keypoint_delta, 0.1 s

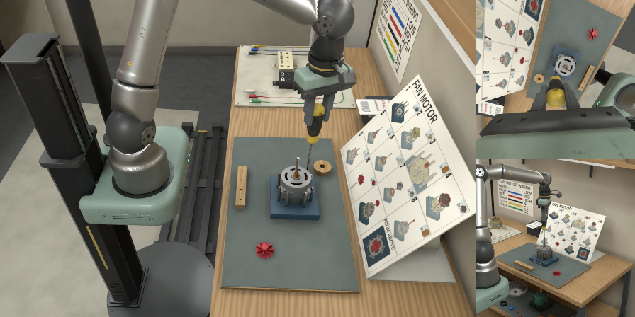R 164 538 687, -1 100 -2, -93 -2 -37, 31. Base. Camera 802, -1 69 72, 100 2 0

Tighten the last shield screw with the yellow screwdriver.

R500500501482500512522500487 B500500500
